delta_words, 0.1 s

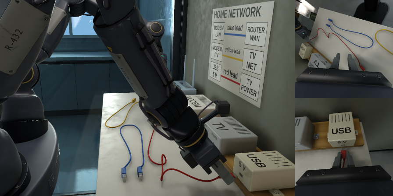R 177 329 503, 63 77 9, 14 0 -99, 15. L 20 222 857, -2 84 -54, -48 47 74, 24. Base. Camera 372, 0 28 96, 100 0 0

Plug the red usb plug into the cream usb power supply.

R right 5 away 2 close 14 L right 0 B500500500
